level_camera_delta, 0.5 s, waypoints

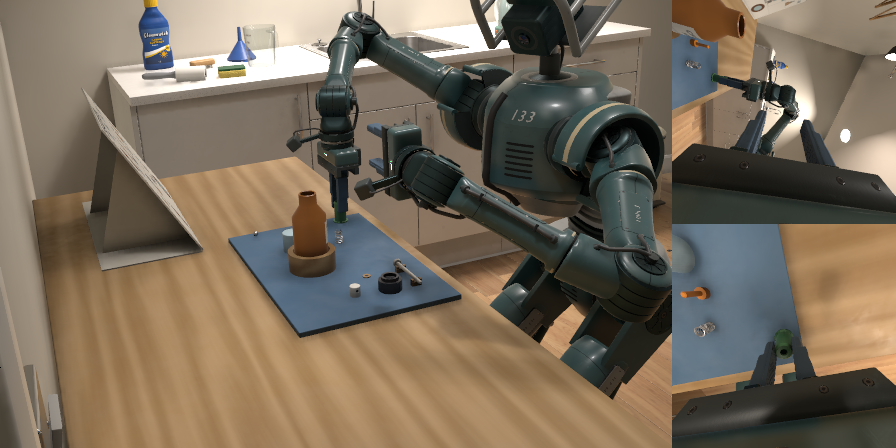R -25 566 1562, -1 100 -2, -36 1 93, 22. L 45 377 1310, -38 -1 93, -1 -100 -2, 48. Base. Camera 613, -2 36 93, 100 6 0

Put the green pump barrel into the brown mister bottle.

R508453478479511476495 L500500500 B500500501
